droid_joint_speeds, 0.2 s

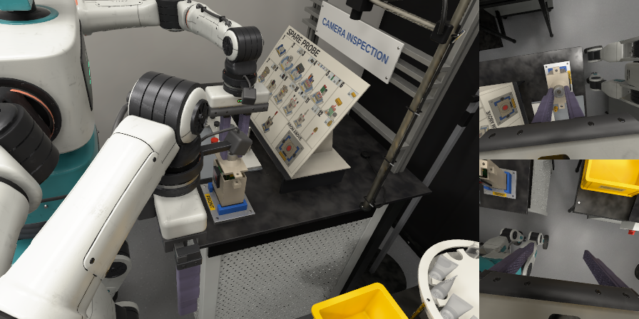R joints 108 97 -79 143 -68 108 -131, 230 -350 224, 0 0 -100, 0 -100 0, 128. L joints 94 2 -87 83 94 -94 -10, 425 -61 170, 0 0 -100, -100 1 0, 27. Torso joints 358. Base. Camera 179 -633 653, 33 70 -63, 93 -35 9

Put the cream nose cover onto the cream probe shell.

[0.00, 0.02, 0.00, 0.00, -0.01, 0.00, -0.02, 0.00, -0.03, -0.03, -0.02, -0.01, -0.02, 0.02, 0.03, 0.87, 0.000, 0.000, 0.000, 0.00]
